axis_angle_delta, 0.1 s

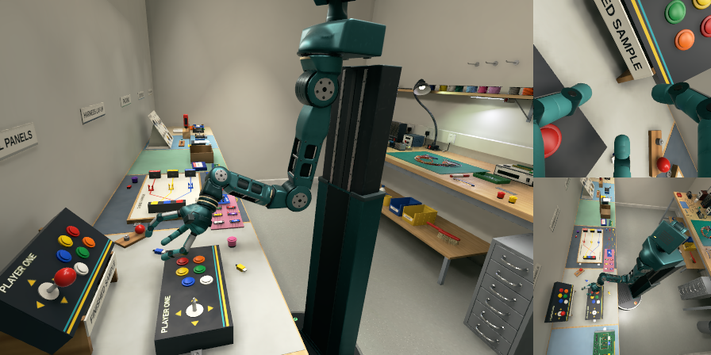R 547 -47 113, 82 -14 -55, 12 -90 41, 70, tips 0 -44 153, 37 21 152, -37 21 153. Base. Camera 639 679 553, -48 -81 -33, -87 50 4

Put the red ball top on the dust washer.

position: 0.7 -5.1 -0.3; rotation: -0.07 0.05 -1.00 6.0; gripper: 7.0; thumb: 0.0 0.0 0.0; index: 0.0 0.0 0.0; middle: -0.1 0.0 0.0
base: 0.0 0.0 0.0
